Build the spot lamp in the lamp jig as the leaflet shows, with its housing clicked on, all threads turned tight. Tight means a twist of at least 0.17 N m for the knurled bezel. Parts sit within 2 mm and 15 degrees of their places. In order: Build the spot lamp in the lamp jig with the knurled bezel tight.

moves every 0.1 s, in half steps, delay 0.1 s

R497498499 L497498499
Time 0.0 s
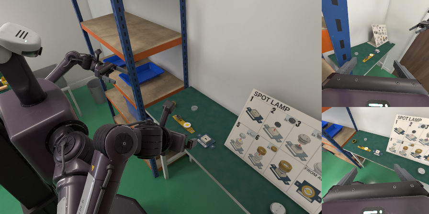C539 R497626366530569566590503457110e443622270 L430639487587528459461488409110e311648477

L489494489503504503500
L477484474505508507500
R499500498 L464470456509512512500
L449460438515518516500e482454513
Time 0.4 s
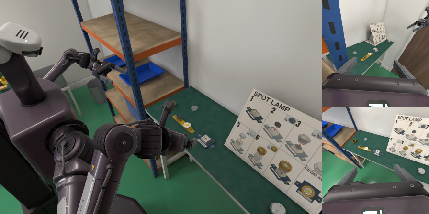C539 R497626366530569566590503457110e443622270 L426637484584533457458489410110e310646477

L439454429516522520500e471430515
L438454427515524522500e476424516
L439454429516524520500e485428516
L439452429516524520500e494434517
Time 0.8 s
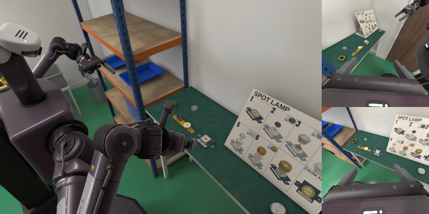C539 R497626366530569566590503457110e443622270 L414627469570550449445492417110e306634480

L438452427515524522500
L437452430514524520500
L438452432516524520500
L437450430516524520500
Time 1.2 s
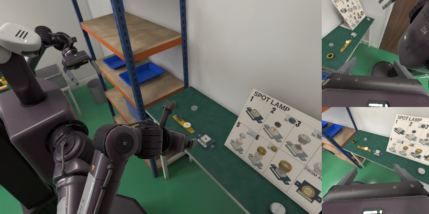C539 R497626366530569566590503457110e443622270 L401616453552566446433492426110e305620484

L437450430514524520500
L435450430514524520500
L451462450510518515500
L478482476505508507500
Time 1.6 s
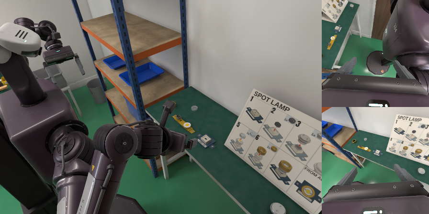C539 R497626366530569566590503457110e443622270 L387606439532579448423490437110e305602484

hold
hold
L498500501498500501500
hold
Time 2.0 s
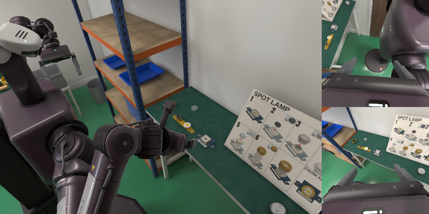C539 R497626366530569566590503457110e443621270 L386605438530580448422489438110e305598483

L497498499 B501501500
B508505499
B519511497
B531519495
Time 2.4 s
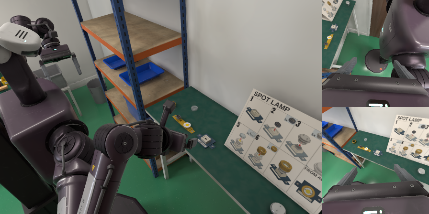C539 R498626366530568566590503456110e444621271 L387605439530580448422489438110e306598484

B541525494
B548529494
R500500506 B549529494
B548528493
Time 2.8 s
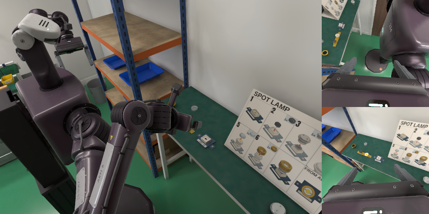C539 R505626387531569565589503455110e448621289 L395605461529580447421488440110e314598504

B542525493
B534521495
B523514497
B511507499
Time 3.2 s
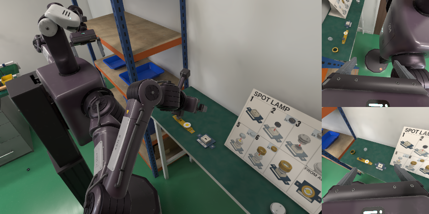C539 R511626405532569565588503453110e453622308 L403605481528580446420488441110e323598527

hold
hold
hold
hold
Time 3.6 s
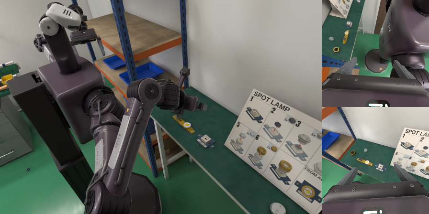C539 R511625404533569565588503453110e453622311 L402605481528580447420489442110e324598530

hold
hold
hold
hold
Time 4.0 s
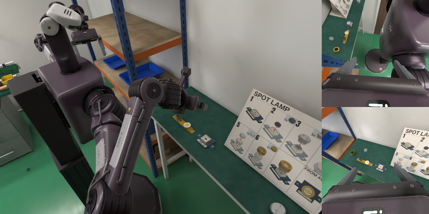C539 R512626406532569565588503453110e454622311 L403605482528580446420488442110e324597530

hold
hold
hold
Re510506503 L498496501
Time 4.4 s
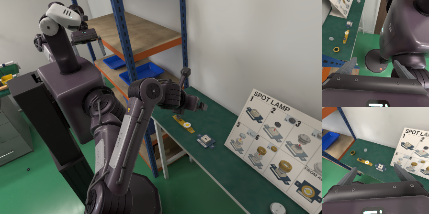C539 R511626405532569565588503453110e454622312 L403605482528580446420488441110e324598530

Re520516507 L497494499
Re528522511 L497494499
Re523520510 L497494499
L499492498
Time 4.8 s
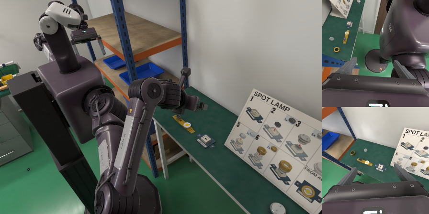C539 R511626405532569565588503453110e457625313 L403604482528580446420488441110e324597530

L497492499
R497498499e503498501 Le500496500
hold
hold
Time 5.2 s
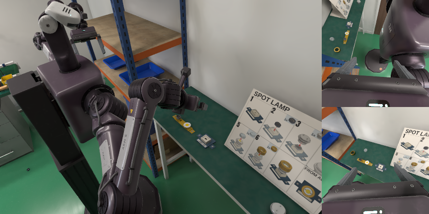C539 R511625405532569565588503453110e459626314 L403603482528580446420488441110e324595530

R499500498
hold
hold
R507500525494504502460
R518504558491510504460e584458517
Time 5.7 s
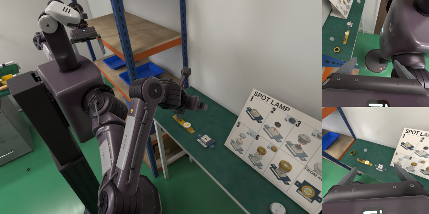C539 R512626405532569565588503453110e459626314 L403603482528580446420488441110e324595530

R520514582491512505460e605450533
R518520594491514505500e604436544 L500500500
R512526598493514503460
R507532598493512503463
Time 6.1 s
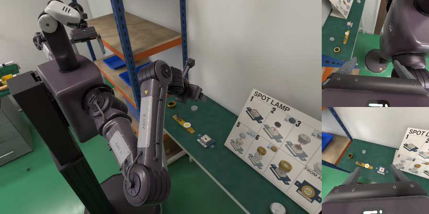C539 R516629422535575557584503446081e480613321 L403603482528580446420488441110e324595530

R501540594493512505500
R499546592493512505500
R493554588491512505500e575456608
R487560584491514505500e558446608
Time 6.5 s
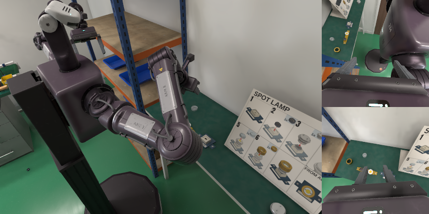C539 R517638443537579549578502438044e501601340 L403603482528580446420489441110e324596530

R480566578493514505500e540440607
R475572569494512507500e527446610
R471578558494512507500e523470607
R466584547494512507500e518492609
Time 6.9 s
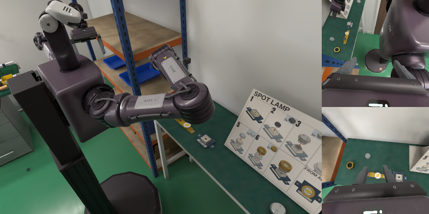C539 R514653461537584540572501430044e511589365 L403603482528580446420488441110e324596530

R460590535492512507500e509492603
R455592521494512507500e504504595
R452590503494514507500e504522580
R453584488495514508500e504532561 L499498496
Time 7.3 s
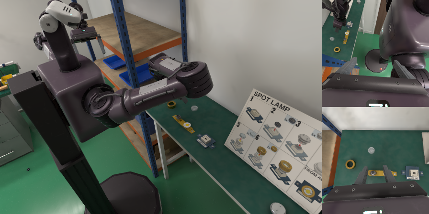C539 R505673470537588531564500424044e513588387 L403603482528580446420488441110e324596530

R459568481495512508500
R469548480495510508500
R484522487496506506500
hold
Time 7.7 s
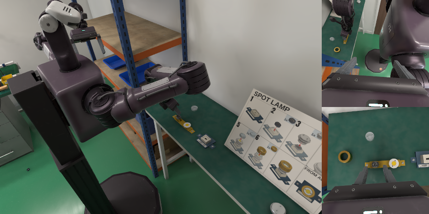C539 R496688467534591523557500418044e514594398 L403603482528580446420488441110e324596530

hold
hold
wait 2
R500498496
hold
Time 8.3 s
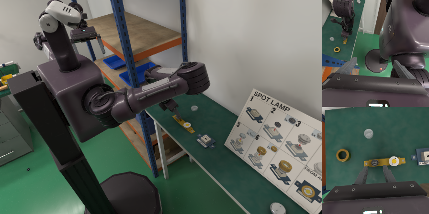C539 R496689466533592522556500417044e514594398 L403603482528580446420488441110e324596530

hold
hold
R499500498 L499496496
Re501498504 L499490496e500488500
Re500494506 L501482497e500480500
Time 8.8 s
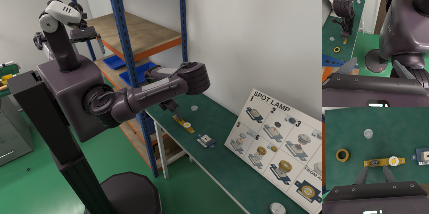C539 R496689466533592522556500417044e514594398 L403602482528580446420488441110e324595530

Re501490508 L501476497e503474501
R499502496e501488508 L499470496e501468502
Re502486510 L499464496e500464500
Re501486508 L499464496e500464500
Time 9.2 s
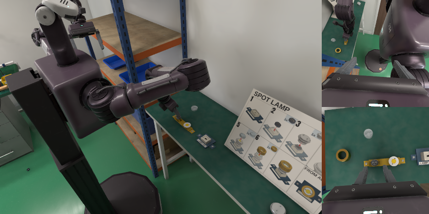C539 R496689466533592522556500417044e514592400 L403596482528580446420488441110e324590530

Re501488508 L499466496e500464500
R499498498e500488506 L500470496e500468500
R499498498e500490504 L500476496e503476501
Re501494502 L499484496e503482501
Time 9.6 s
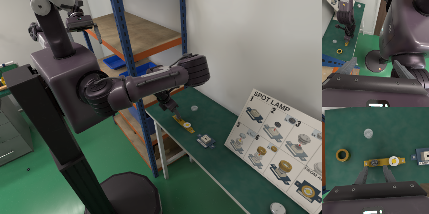C539 R496689466533592522556500417044e514589401 L403589482528580446420489441110e324583530

L499492496
hold
hold
hold
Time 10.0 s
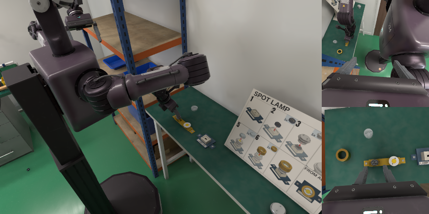C539 R496689466533592522556500417044e514588402 L403588482528580446420488441110e324581530

hold
R511516507
R520534514502500499500
R520538514 L501498497
R514532510
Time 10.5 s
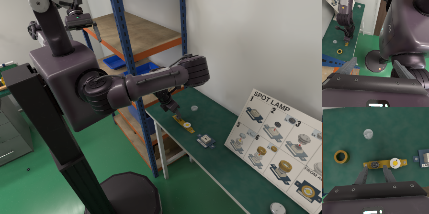C539 R498693468533592522556500417044e514590402 L403588482528580446420489441110e324581530

R509522507
R505514502
R503506501
hold
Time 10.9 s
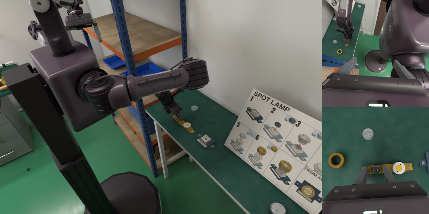C539 R501699470533592523556500417044e514594403 L403588482528580446420488441110e324581530

hold
R500498496500500500496
hold
hold
hold
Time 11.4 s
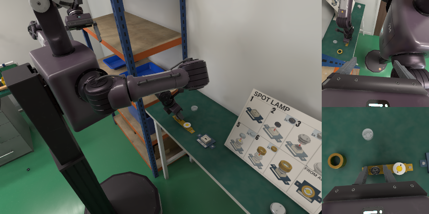C539 R501699470533592523556500417044e514594403 L403588482528580446420488441110e324581530

R499500498502500499496
hold
R499498498500500500496
R499498498
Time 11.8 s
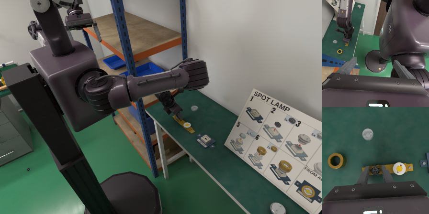C539 R501699470534591523556500417036e514594403 L403588482528580446420488441110e324581530

R499498498500500500496
hold
R499500498500500500496
hold
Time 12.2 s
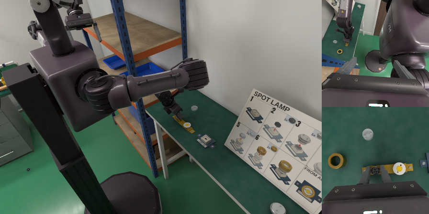C539 R501699470534591523556500417028e514594403 L403588482528580446420488441110e324581530

R499500496500500500496
hold
R499500498500500500496
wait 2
R499484498
R502470493
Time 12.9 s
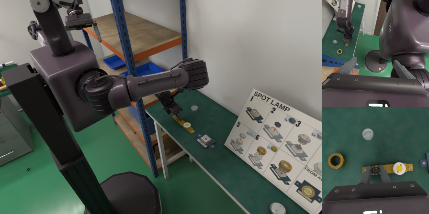C539 R501699470534591523556500417026e514594403 L403588482528580446420488441110e324581530

R512460474
R521458454e508466448
R532464432
R539476417
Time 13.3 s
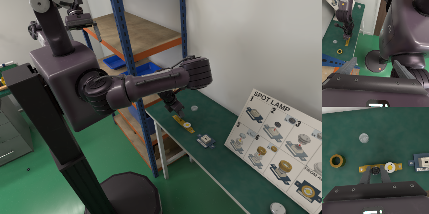C539 R504690464534591523556500417026e515588396 L403588482528580446420488441110e324581530

R541486412e497504379
R541490412e486516373
R541496412e471528368
R541498412e460528372
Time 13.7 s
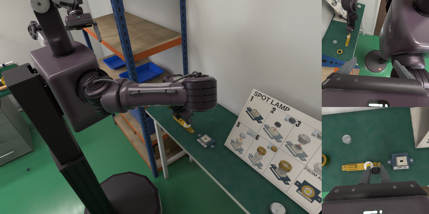C539 R513687444533591523556500417026e515588369 L403588482528580446420488441110e324581530

R542502413
R537506422
R530510437
R521512454
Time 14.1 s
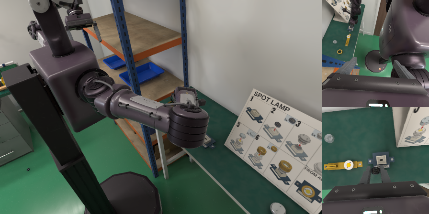C539 R522688427533591523556500417026e504593344 L403588481528580446420488441110e324581530

R510508477
hold
hold
R497498499
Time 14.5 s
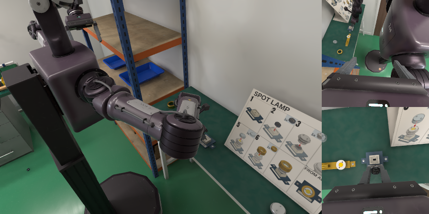C539 R525690422533591523556500417026e499595337 L403588482528580446420488441110e324580530

R501498502
R519502516
R537508529
R535518525
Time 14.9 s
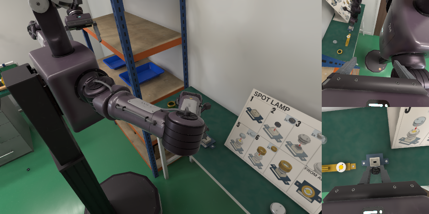C539 R528691425534591523556500417026e501594339 L403588481528580446420489441110e324580530

R522524517
R508520505
R500514500
R497514497500502500500
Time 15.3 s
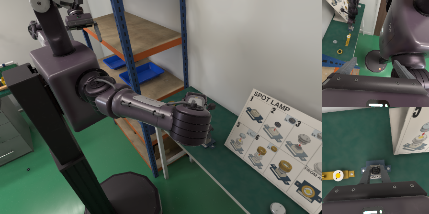C539 R532695428533591523556500417026e505594346 L403588482528580446420488441110e324580530

R497514499
R500512500
R499510498
hold
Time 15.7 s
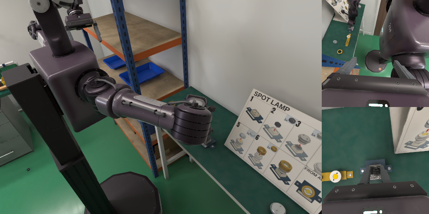C539 R532699428533592522555500417026e506595347 L403588482528580446420488441110e324580530

R497500499
hold
hold
R497500499500500500512
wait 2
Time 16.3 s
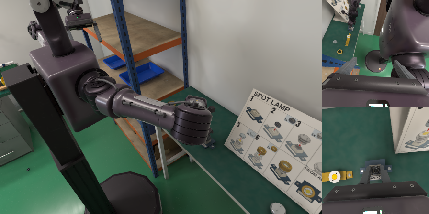C539 R532699428534591522555500417026e506595347 L403588482528580446420488441110e324580530

hold
hold
hold
R500494500
R500480500
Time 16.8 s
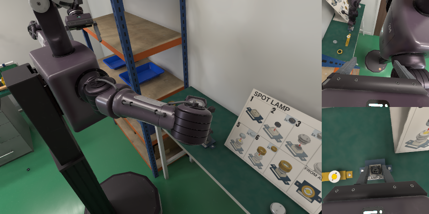C539 R532699428534591522555500417038e506595347 L403588482528580446420488441110e324580530

R502464493500502500518
R513460467500512500500
R529462440499524498500
R541472416499532498500
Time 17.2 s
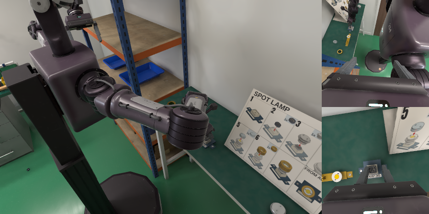C539 R534692423535591520550500413039e504594343 L403588482528580446420488441110e324580530

R549480404502532499500
R552486399502530499500
R550488400500532500500
R550492402500532500500
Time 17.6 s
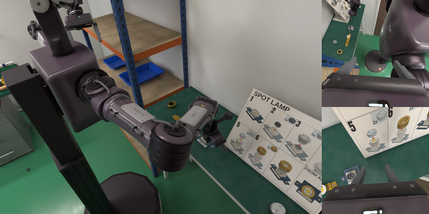C539 R545688402540591512527501404056e493596330 L403588481528580446420488441110e324581530

R550494402499530498500
R550494400497530499500
R550494400499532498500
R550498400499532498500e483508489
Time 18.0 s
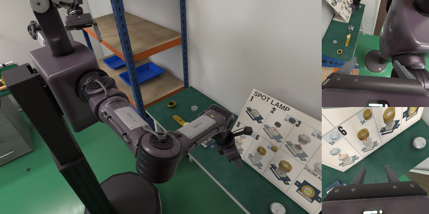C539 R557686380542591502503500400056e486596324 L403588482528580446420488441110e324580530

R550500400500532500500
R550500402500532500500
R549504402499530498500
R547506405499530498500
